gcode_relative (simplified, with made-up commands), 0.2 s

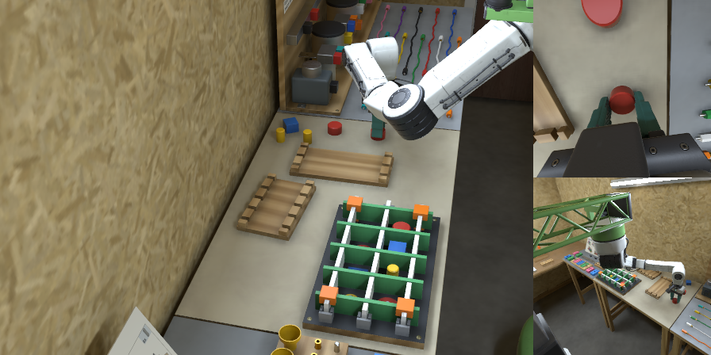R 695 -153 28, 0 0 -100, 2 -100 0, 38. Base. Camera 474 1520 1081, 25 -77 -59, -96 -28 -4

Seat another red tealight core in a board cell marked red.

G91 G1 X0.0 Y-0.1 Z-0.7 A0.0 B0.0 C0.0 S0.0
